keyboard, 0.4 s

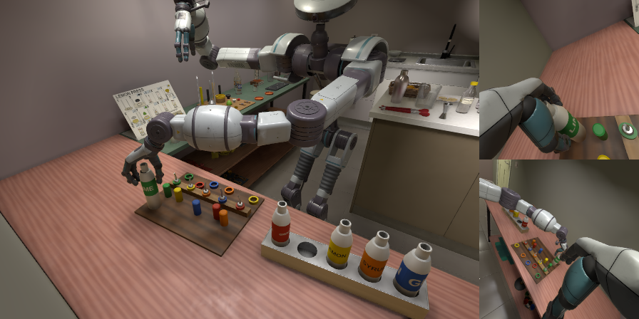R -229 161 1161, 0 100 0, -11 0 -99, 119, tips 21 -14 152, 30 130 154, 6 130 155. L -369 534 755, 0 100 0, 100 0 -8, 66, tips 22 -15 153, 34 -101 155, 9 -101 155. Base. Camera 677, -2 52 85, 100 4 0

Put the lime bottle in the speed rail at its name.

L> x8 thumb 0 -6 0 index 0 5 0 middle 0 5 0
